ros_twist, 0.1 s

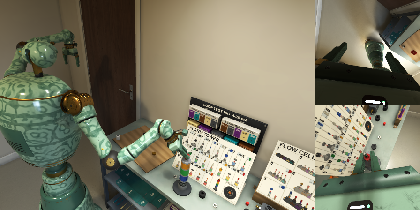R 210 -762 253, 18 -64 -75, -96 -28 1, 17. L 518 286 507, 0 0 -100, 0 -100 0, 110. Base. Camera -561 -900 943, 82 34 -46, 40 -91 4

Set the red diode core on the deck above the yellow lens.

right_twist: {linear: {x: -0.006, y: 0.003, z: -0.007}, angular: {x: 0.00, y: 0.00, z: 0.00}}
right_gripper: {position: 0.014}
left_twist: {linear: {x: 0.000, y: 0.000, z: 0.000}, angular: {x: 0.00, y: 0.00, z: 0.00}}
left_gripper: {position: 0.110}
cmd_vel: {linear: {x: 0.000, y: 0.000}, angular: {z: 0.00}}
